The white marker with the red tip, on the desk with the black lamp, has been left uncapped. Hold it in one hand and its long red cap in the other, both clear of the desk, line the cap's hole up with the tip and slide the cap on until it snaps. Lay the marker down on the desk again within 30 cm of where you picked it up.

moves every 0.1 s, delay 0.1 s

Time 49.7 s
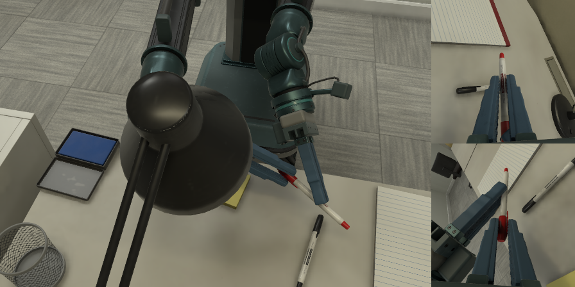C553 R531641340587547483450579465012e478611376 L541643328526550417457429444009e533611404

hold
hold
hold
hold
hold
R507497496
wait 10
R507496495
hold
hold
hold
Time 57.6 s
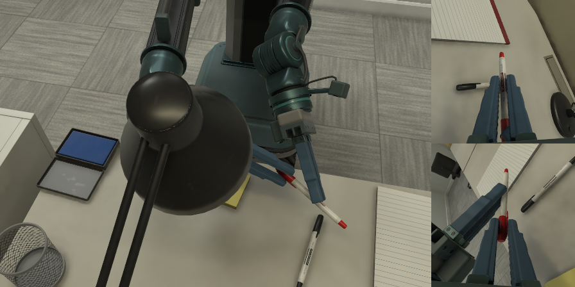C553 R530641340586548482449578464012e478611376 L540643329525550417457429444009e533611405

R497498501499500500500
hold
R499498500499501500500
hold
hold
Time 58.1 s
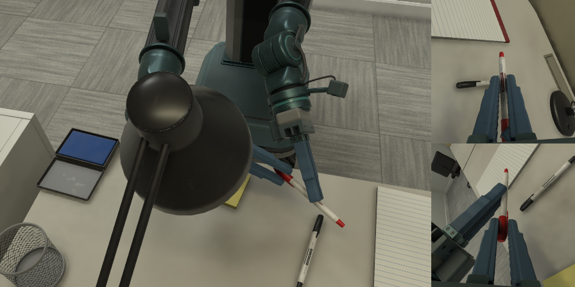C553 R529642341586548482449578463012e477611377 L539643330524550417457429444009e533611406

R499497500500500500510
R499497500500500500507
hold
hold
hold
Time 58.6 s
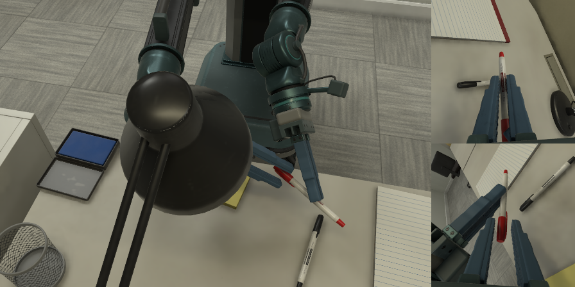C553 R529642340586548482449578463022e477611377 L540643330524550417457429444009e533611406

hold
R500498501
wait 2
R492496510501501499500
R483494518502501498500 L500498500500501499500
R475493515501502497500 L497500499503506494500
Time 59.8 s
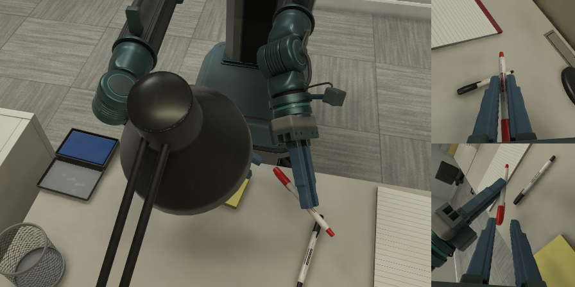C553 R515639342587544478451581467019e464611381 L536646327516554417429448452009e534611403

R477494480499504499500 L488501492504527477500
R478494481499504498500 L488500492502527478500
R480494483499504498500 L490498493501524480500
R484495486498503499500 L491498494500520482500
R488495489499502499500 L493497496499515486500
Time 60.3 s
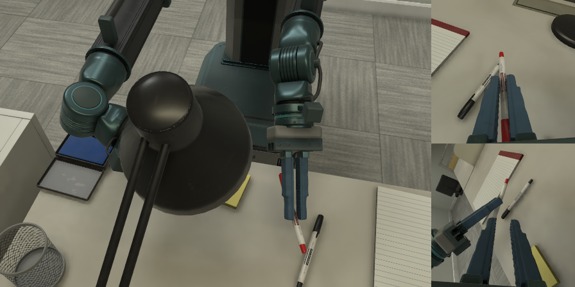C553 R504637332587541471451582469019e454611374 L530647323500557418402485490009e538611399

R491496493499502499500 L496497498499511491500
R495497497 L498497499499506495500
hold
hold
R500498501500500500500
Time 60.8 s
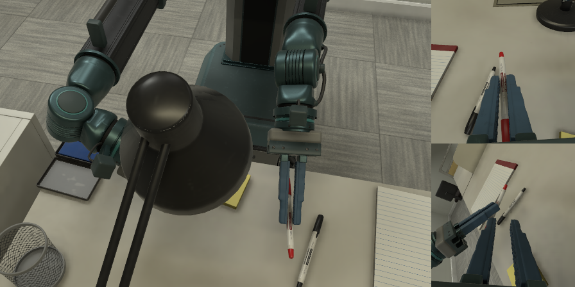C553 R500636328586539468451582469019e451611372 L528647321494556418400500507009e539611397

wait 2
R500500501 L500500501
R500506501e500508499 L500507501e500508499
R500514500e500517499 L500515501e500517499
R500522500e501521499 L500522501e500521498
R500526501e501523499 L500527501e499523497
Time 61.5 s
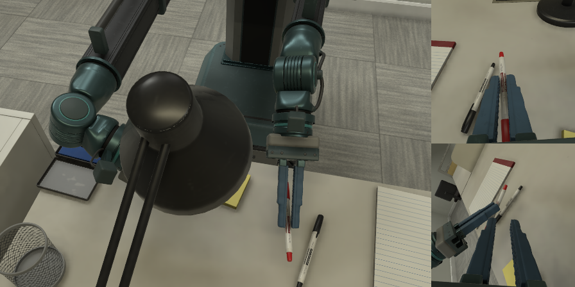C553 R500641328586539468451582469019e451615372 L528652322494556418400500507009e538615397

R501527501e502523499 L500527501e499523496
R501524501e501523499 L500524501e500523498
R500518501e499523500 L501519501e500523501
R500509501e498515500 L501510500e500515501
hold
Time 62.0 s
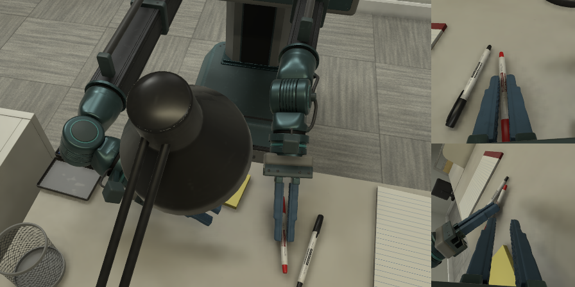C553 R500654328586539468451582469019e451627372 L528664322494556418400500507009e538627397

L500498501
hold
R500498501
L500498501500500500517
hold
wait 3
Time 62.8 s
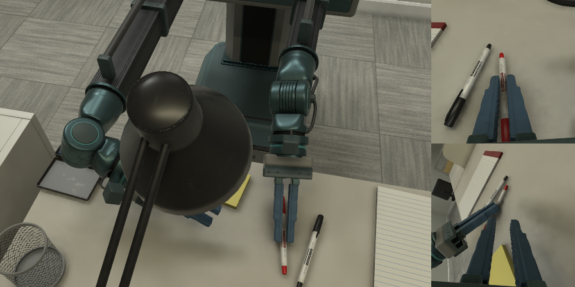C553 R500654328586539468451582469019e451629372 L528664322494556418400500507010e538629398

hold
hold
hold
L501492502497500500500
L501484504493499500500
L502476511489499501500
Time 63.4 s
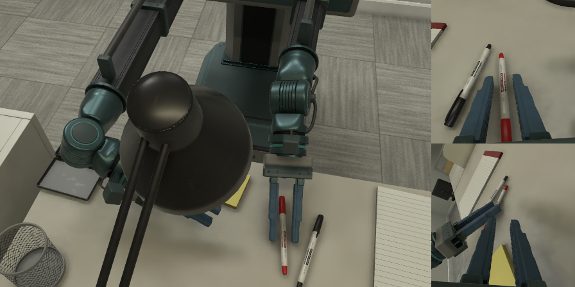C553 R500654328586539468451582469019e451629372 L528663322494555417400500507026e539629398

L502471517486500501500
L503471521487500501500
L501474522488500501500
L501480520491500501500
L500485515494501501500
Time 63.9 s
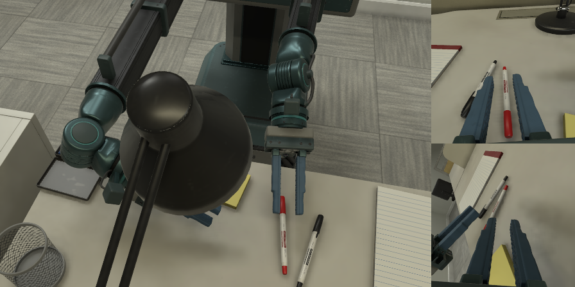C553 R500654328586539468451582469019e451629372 L529652330494536407400500506026e540629412

L500491508
L500495503499500500500
hold
hold
hold
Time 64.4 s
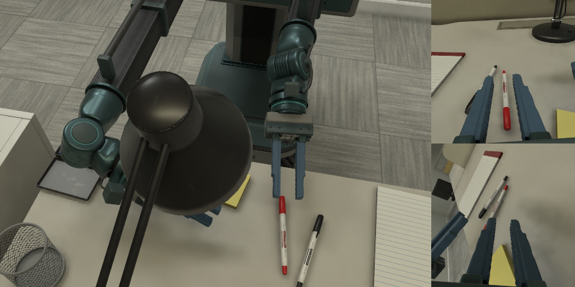C553 R500654328586539468451582469019e451629372 L529648334493531405400500507026e540629417

L500498501
hold
hold
hold
hold
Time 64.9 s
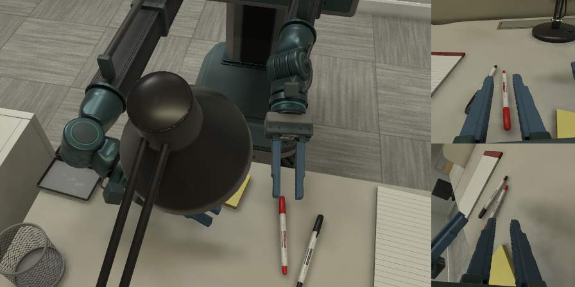C553 R500654328586539468451582469019e451629372 L529648334494531405400500507026e540629417

hold
hold
hold
hold
hold
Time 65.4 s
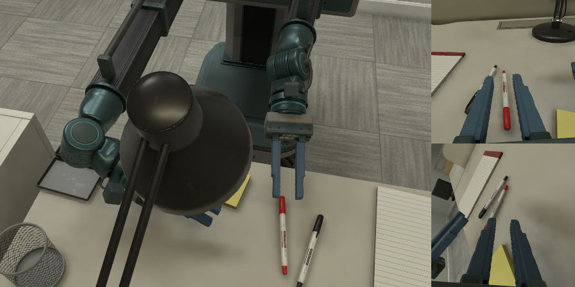C553 R500654328586539468451582469019e451629372 L529648334494531405400500507026e540629417

done
